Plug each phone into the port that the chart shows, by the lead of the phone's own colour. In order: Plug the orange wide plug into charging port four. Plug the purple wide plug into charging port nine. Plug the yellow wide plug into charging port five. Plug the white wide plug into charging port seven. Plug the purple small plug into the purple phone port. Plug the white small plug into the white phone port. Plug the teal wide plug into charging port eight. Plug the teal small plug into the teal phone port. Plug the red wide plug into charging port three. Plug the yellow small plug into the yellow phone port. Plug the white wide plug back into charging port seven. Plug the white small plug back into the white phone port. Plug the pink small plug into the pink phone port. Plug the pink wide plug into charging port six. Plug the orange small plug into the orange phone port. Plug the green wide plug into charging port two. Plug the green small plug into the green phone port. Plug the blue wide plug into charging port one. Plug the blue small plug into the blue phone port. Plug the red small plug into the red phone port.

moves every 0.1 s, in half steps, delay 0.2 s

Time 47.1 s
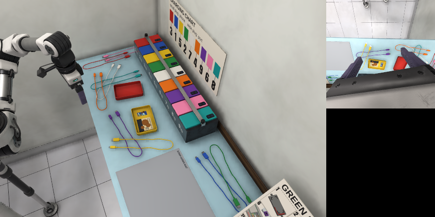C550 R415674418500600500437500578110e340652453

hold
R500494500
R500482500e500482500
R500466500e500464500
R500452500e500452500
R500444500e502450498
R500446500e502452498
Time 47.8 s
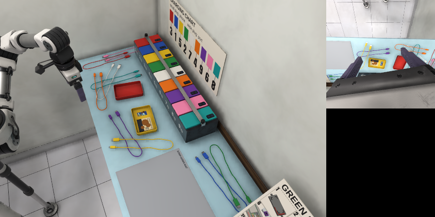C550 R415669418500600500437500578110e340649453

R500454500e502456500
R500458500e500458500
R500462500e500460500
R500472500e498464502
Re498480504
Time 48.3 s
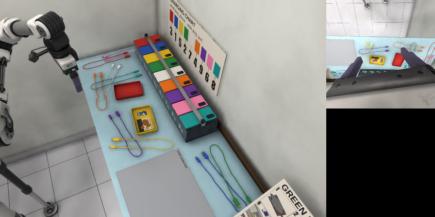C550 R415657418500600500437500578110e340636453

R500498500
hold
hold
hold
B501501500
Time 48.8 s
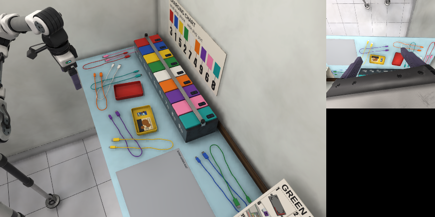C550 R415654418500600500437500578110e340632453

B507506497
B517514493
B529524489
B537531486
B542535483
B542535483
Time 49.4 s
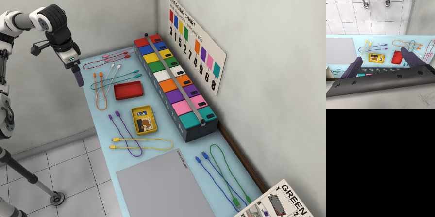C550 R418654423501600501439500579110e343632461

B538532485
B530525488
B519516492
hold
hold
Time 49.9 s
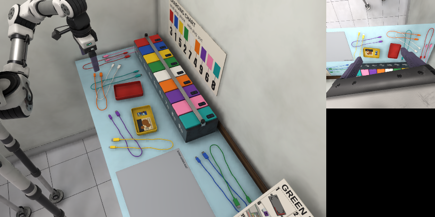C550 R428654443500600500443500582110e356632483

hold
hold
hold
hold
hold
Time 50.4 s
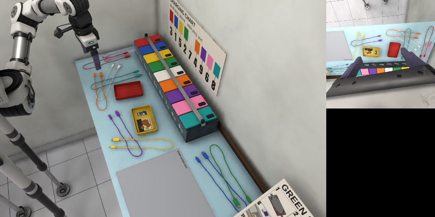C550 R429654444500600500444500583110e357632485

hold
R500502498498498500500
R500502492496496500500
R500504484492494500500
R500504474486490500500
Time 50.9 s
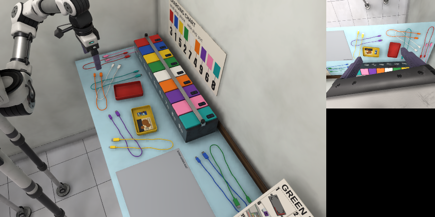C550 R429654444501600499443501582110e357632485

R502506466480484502500e492500500
R503506458474480502500e490498498
R503504448470474504500e488500500
R501500440464470506500e488506502
R501494434460464509500e488506502
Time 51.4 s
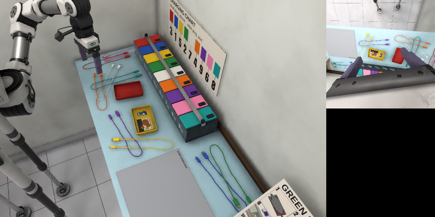C550 R430656435501599483433513573110e356632485

R503486430456460513500e486508504
R505478424450456517500e486506502
R507468422444450523500e482508502
R511456422440446531500e482510502
R517444426435442541500e482508502
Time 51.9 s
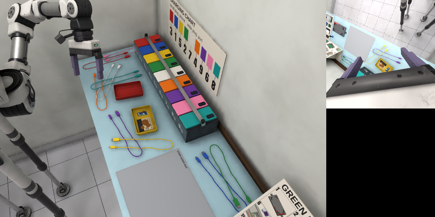C550 R431653417503585448411526537110e353633486

R523432434431440549500
R533420448427438557500
R540412465421438565500
R552408483417438573500
R564408505413440583500
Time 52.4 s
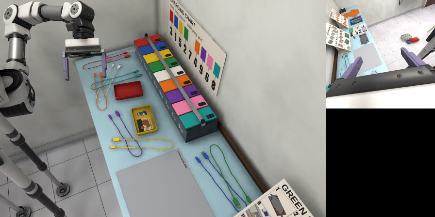C550 R438634400517540410405481474110e347635486

R576414529407442589500
R583426555401446595500
R589444579397450599500
R591468601391452601500
R589498617387454603500
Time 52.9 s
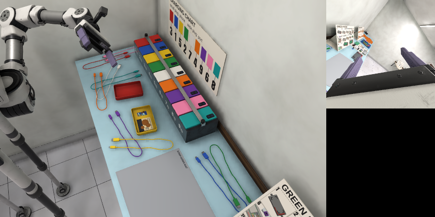C550 R455615407549494413460410484110e343638486

R584530637381454600500
R574558653383450593500
R556572667403442575500
R534568678437436553500e472530502
R514558688469434540500e478538506
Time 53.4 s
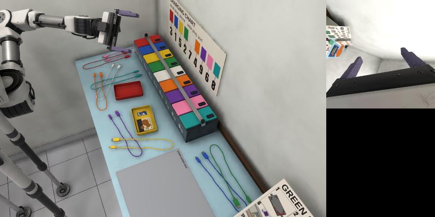C550 R476621441591486460523436574110e335640485

R494552692490438534500e482544508
R476554684496442536500e486544508
R460560672494448538500e490544508
R446568653489452540500e492540506
R434576635487458542500e494540506
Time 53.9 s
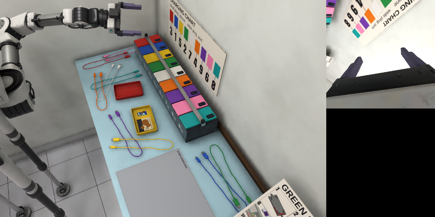C550 R473637492597519517492459591110e329651487

R425580617485464544500e492536504
R419580597481470544500e496534504
R417582579479476542500e494532502
R419582559477480540500e496532502
R423580541474482538500e502534504
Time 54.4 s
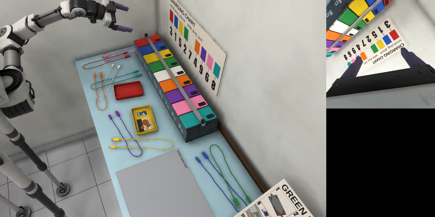C550 R454657519575555537478468592110e327661488

R434576525472482534500e510532506
R444572513470484530500e512530506
R450568503472484528500e518534508
R458562495472486526500e522532508
R464554492474486524500e518528506
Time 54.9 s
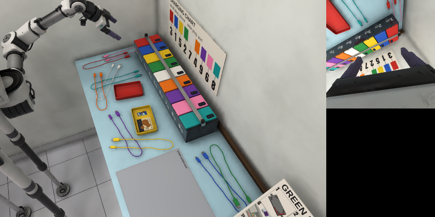C550 R438675525553579530472483594110e328668488

R470548490478486520500e520522506
R474540490480488518500e516522504
R478534488484492516500e516518504
R482526490488494512500e512516502
R486522492490494510500e510512502
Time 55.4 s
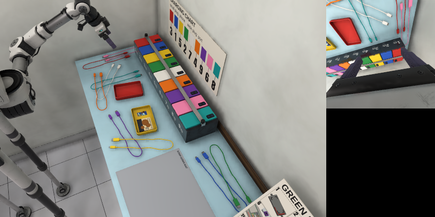C550 R430687523534592517463497593110e333676490

R492510496494496506500e508502502
R496506498e502504500
hold
hold
hold
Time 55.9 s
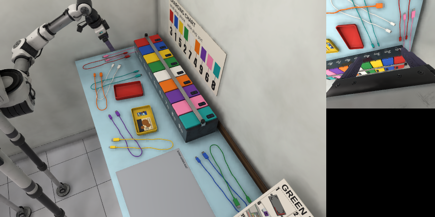C550 R427691521529595513460500591110e334679490

hold
R496510500498490500460
R490524498498478500460
R480542498500462500460
R474552498500452500500
R470560496498444500500e470528486
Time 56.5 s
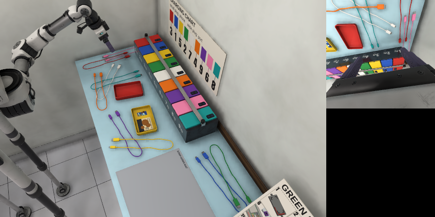C550 R426693521527595514453500588110e333680490

R468564496498442502460
R468566496500440502460e472512488
R470564496500440500460e474500490
R468564496498440500460e480508490
R468564496498440500460e488524490
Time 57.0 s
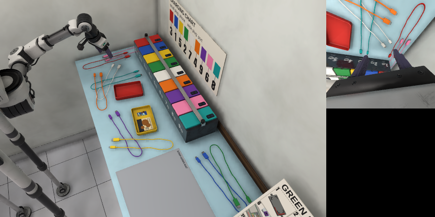C550 R419709520517595526417500556070e327687486

R470566496498440500500e488516492
R470566496498440500500e490500496
R470562498498444502472e494508496
R472556498500448502500e500518496
R478544498500460500500e500506498
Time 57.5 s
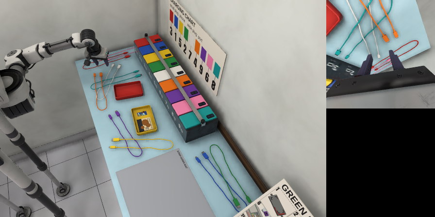C550 R411726519502595531400500505040e323689484

R484530498500472500500e498486502
R492514498498486500500e496484502
R498506498
R500500500500498500500
hold
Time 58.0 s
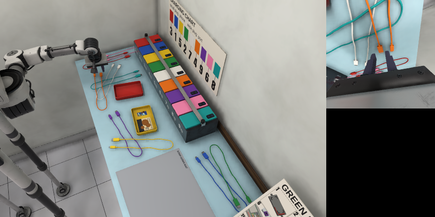C550 R406736518492595530404500474026e322689484

hold
hold
R498510504500502500500
R498522508500504500500
R496530510
R496530508500502500500
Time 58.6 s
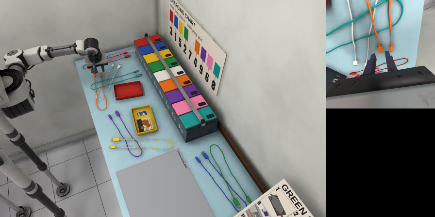C550 R405736519492595530404500473026e322689484

R498526506
R500520502
R500512500
hold
hold
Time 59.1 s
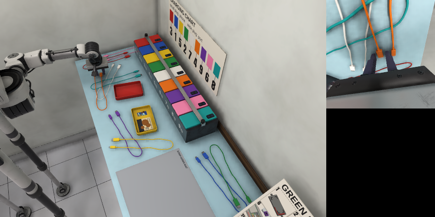C550 R405743520492595530403500475026e321693483

R500502500500500500474
hold
hold
hold
hold
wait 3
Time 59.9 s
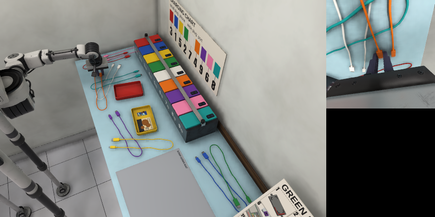C550 R404743520492595530403500475015e321693483

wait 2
R502482498
R502458496500504500500e498474506
R500426496500510500500e496456508
R502406496500518500500e496450508
R518398494500530500500e502448510
R540404489500542500500e514452514
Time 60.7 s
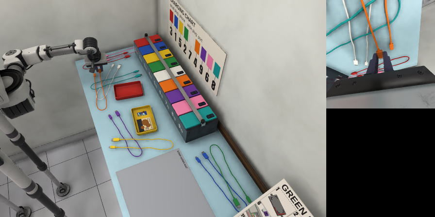C550 R405730520494595531402500482015e321686484

R572436477502550500500e536464520
R600470469502556500500e558480527
R614492465502558500500e570494527
R616498463500558498500e578496525
R616500463500558498500e574498521
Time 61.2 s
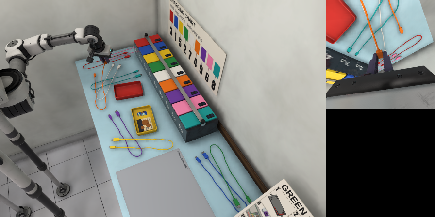C550 R422716515506595531402499521015e328678488

R616502463502558498500e580502517
R616500463502558498500e582498515
R612506463500558498500e582502509
R602526467500558498500e572516505
R588548473502558498500e556522501
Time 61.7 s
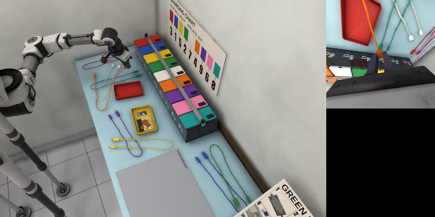C550 R452716506521595524426500567015e348677493

R554580483502548498500
R528584496500532498500
R520564506500518498500
R524536510
R518514508
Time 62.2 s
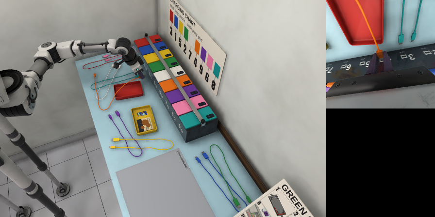C550 R468731501529595513458500591015e361685494

R506506504500500500500
hold
hold
R500500500
hold
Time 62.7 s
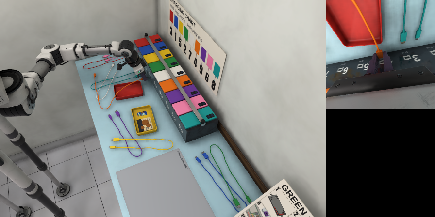C550 R471734503530595513460500592015e363687493

hold
R504498500
R506496502502500500500
R508496502502498500500
R508498502502498500500
R508498504
R508500504
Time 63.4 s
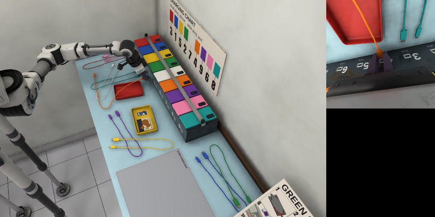C550 R472734503530594514460499591015e365687493

R508500504
R510500504
R514500506e514490500
R518500506
R516500508
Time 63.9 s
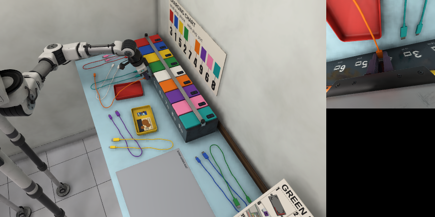C550 R475734504530594514459499591015e367687493

R518496508502500498500
R512496508
R508496506
R500496502
R494496500
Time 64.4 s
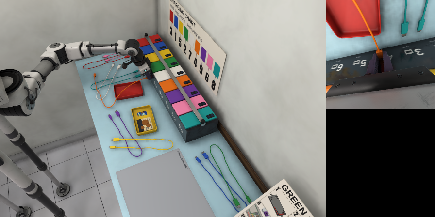C550 R477734505528595514459499591015e370685493

hold
R494496498
hold
hold
R502496502
R506498506
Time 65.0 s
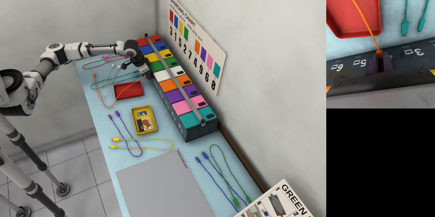C550 R477734505530594515460499591015e369686493

R508498506
hold
hold
hold
R504500504
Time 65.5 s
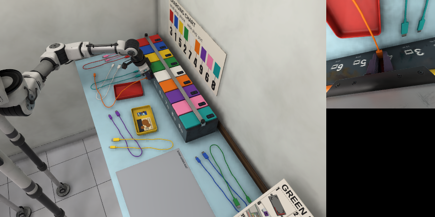C550 R477734505528595514459499591015e370686493

R500500504
hold
hold
R500500500500500500500
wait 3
R500500500500500500515
R500500500500500500512
hold
hold
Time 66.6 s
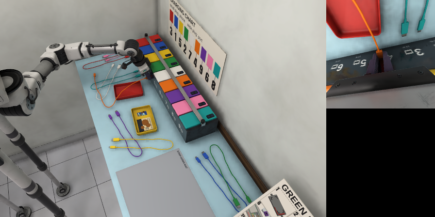C550 R477734505529595514460499591015e370686493

hold
R494484498
R484466494500496500500
R472468472500478500500
R463484448500458500500
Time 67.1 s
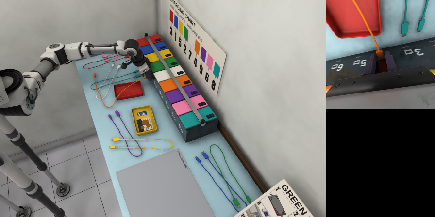C550 R476732505529595514459499591027e368685493

R455500431500444502500e484498502
R453506425498438502500e496502500
R453508423498434502500e510506498
R453510423498434502500e518512496
R453512423498434502500e522514496
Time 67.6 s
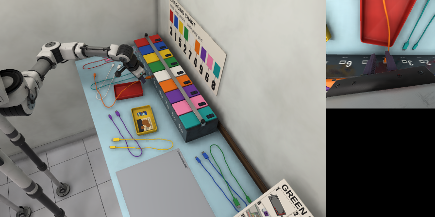C550 R466730490521595525425499566027e366685493

R453510423496434502500e528488498
R453510421496434504500e530452504
R453510421498434504500e536426504
R453510423498434504500e540420501
R453508423496434502500
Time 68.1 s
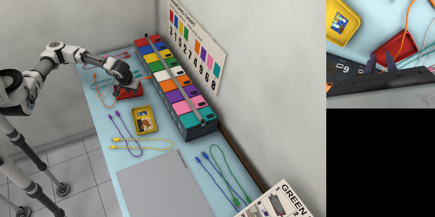C550 R455732472505595531402499520027e371682493

R453508425496436502500
R455510427496438502500
R465508442498450502500
R475504460500464502500
R486502478500480502500
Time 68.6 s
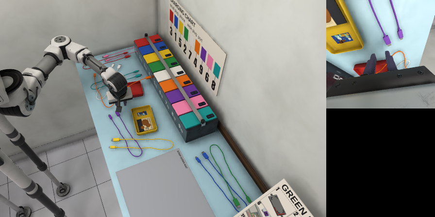C550 R442734451486595527409499459027e381678492

R494502492
Re508384500
hold
hold
hold
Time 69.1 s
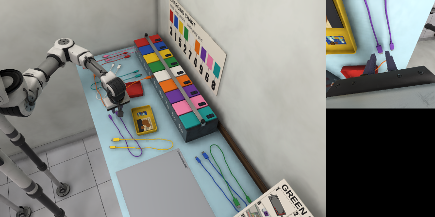C550 R440735447483595525415498448027e383672492

hold
hold
R500512502502498498500
R498524506
R496532508504498500500
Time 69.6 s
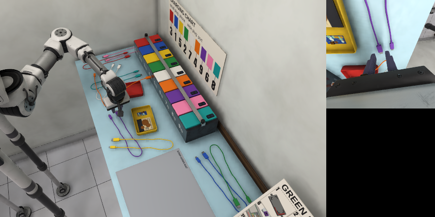C550 R440735447483595526415499448027e383665491

R496532508
R498530506502500498500
R500524504502500498500
R500514500
hold
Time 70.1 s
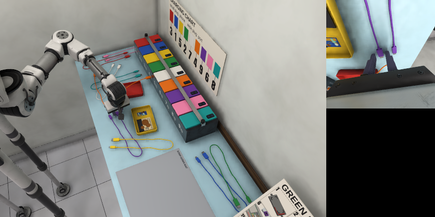C550 R439742449483595527415500447027e383668492

R500504500500500500473
hold
hold
hold
hold
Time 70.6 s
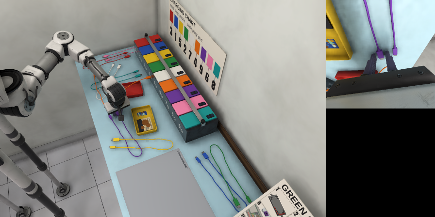C550 R439743449483594528415501447015e383669491

hold
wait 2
R502484504500502498500
R498464510500506500500
R480452538500518500500e450458507
R461454570502528500500e408450513
